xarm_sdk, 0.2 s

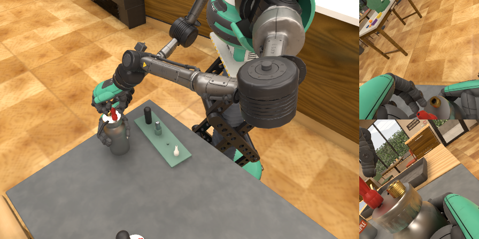R 459 201 92, -29 92 -26, 95 30 1, 49, tips 16 13 123, 21 76 125, 4 78 124, -12 83 121, -27 86 108. L 452 195 219, 0 0 -100, -96 28 0, 28, tips 15 -25 125, 24 -68 125, 6 -68 125, -10 -40 66, -21 -39 60. Base. Camera 355 781 794, -12 -66 -74, -98 18 1
right.set_servo_cartesian([459.2, 201.0, 91.7, 177.9, -74.7, 109.4])
right.set_gripper_position(432)
right.move_thumb(15.5, 13.1, 123.3)
right.move_index(21.0, 76.0, 124.7)
right.move_middle(4.4, 77.8, 124.5)
right.move_ring(-12.3, 82.6, 120.9)
right.move_little(-27.1, 86.2, 108.0)
left.set_servo_cartesian([452.1, 195.5, 218.5, -179.9, -0.2, -106.1])
left.set_gripper_position(252)
left.move_thumb(15.2, -24.9, 124.7)
left.move_index(24.1, -68.3, 125.2)
left.move_middle(6.2, -68.3, 125.4)
left.move_ring(-9.7, -40.4, 65.9)
left.move_little(-21.4, -39.1, 59.6)
base.move(0.0, 0.0, 0.0)

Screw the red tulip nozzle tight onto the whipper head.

right.set_servo_cartesian([459.4, 200.8, 90.1, 179.5, -74.6, 107.9])
right.set_gripper_position(303)
right.move_thumb(17.5, 54.0, 113.3)
right.move_index(20.3, 53.6, 120.3)
right.move_middle(4.8, 62.9, 119.6)
right.move_ring(-11.7, 74.7, 119.9)
right.move_little(-26.7, 83.3, 108.9)
left.set_servo_cartesian([452.9, 193.5, 218.2, -179.9, -0.2, -80.1])
left.set_gripper_position(248)
left.move_thumb(15.3, -24.9, 124.7)
left.move_middle(6.2, -67.8, 125.7)
left.move_ring(-9.7, -40.4, 66.0)
left.move_little(-20.9, -39.4, 59.0)
base.move(0.0, 0.1, 0.0)
